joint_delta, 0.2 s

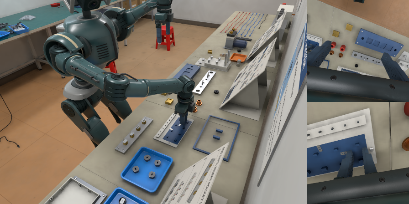R joints 84 18 -101 69 -90 74 -120, 541 -78 20, 0 4 -100, 13 99 4, 21. L joints 119 48 -85 116 120 -104 74, 344 172 322, 0 0 -100, 0 100 0, 110. Torso joints 364. Base. Camera 740 -846 725, -33 73 -60, 92 40 -3

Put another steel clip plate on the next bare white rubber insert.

R500513499508498498519501 L500500500499500500500500
